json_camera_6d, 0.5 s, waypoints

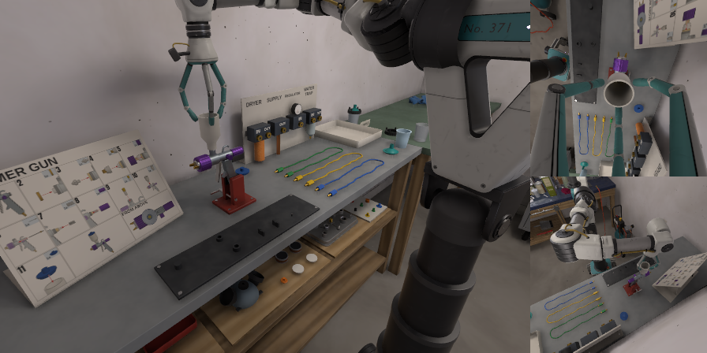R -160 -166 795, 2 89 46, -37 -42 83, 63, tips 0 -38 200, 33 19 200, -32 19 199. Base. Camera 530, -2 -89 -46
{"arm": {"position": [-0.160, -0.166, 0.795], "rotation": [-0.930, 0.187, -0.317, -0.367, -0.422, 0.829], "gripper": 0.063, "thumb": [0.000, -0.038, 0.200], "index": [0.033, 0.019, 0.200], "middle": [-0.032, 0.019, 0.199]}, "base": [0.000, 0.000, 0.000]}

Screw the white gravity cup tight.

{"arm": {"position": [-0.159, -0.167, 0.795], "rotation": [-1.000, 0.016, 0.020, 0.010, -0.459, 0.888], "gripper": 0.040, "thumb": [0.000, -0.030, 0.199], "index": [0.025, 0.015, 0.199], "middle": [-0.023, 0.014, 0.199]}, "base": [0.000, 0.001, 0.000]}
